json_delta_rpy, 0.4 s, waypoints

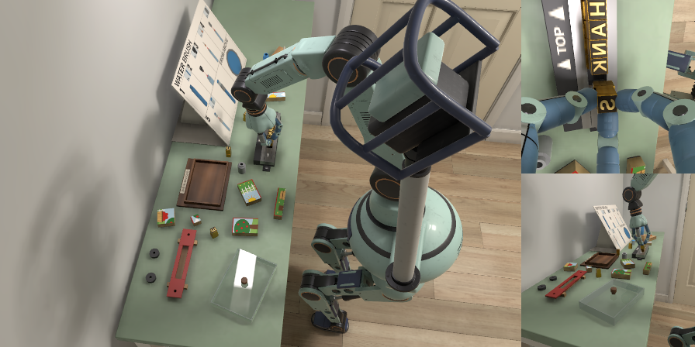R 350 -111 75, -22 -12 -97, -92 36 16, 10, tips 0 -17 146, 13 7 146, -6 3 145. Base. Camera 90 792 1243, 17 -54 -82, -95 -30 0

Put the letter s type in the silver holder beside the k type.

{"arm": {"position": {"x": 0.0, "y": 0.0, "z": -8.0}, "rotation": {"roll": -0.1, "pitch": 0.0, "yaw": 0.0}, "grip": 0.00, "thumb": {"thumb_x": 0.0, "thumb_y": 7.8, "thumb_z": -3.3}, "index": {"index_x": -7.4, "index_y": -6.9, "index_z": -4.2}, "middle": {"middle_x": 5.9, "middle_y": -3.2, "middle_z": -3.3}}}
